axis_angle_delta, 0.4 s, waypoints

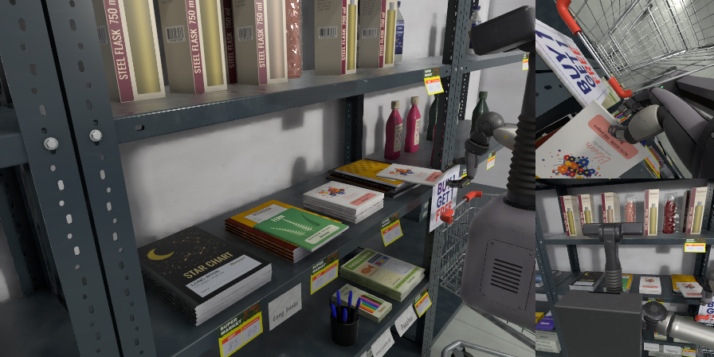R 340 -449 57, 84 7 -53, -53 -5 -85, 27, tips 13 20 104, 17 59 105, 3 59 105, -10 59 102. Base. Camera -72 732 459, 68 -65 -32, -70 -71 -5

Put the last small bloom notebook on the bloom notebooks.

position: 3.7 0.3 0.1; rotation: 0.26 -0.40 0.88 1.6; gripper: 2.6; thumb: 0.0 0.0 0.0; index: 0.0 -0.1 0.0; middle: 0.0 0.0 0.0; ring: 0.0 0.0 0.0
base: 0.0 0.0 0.0
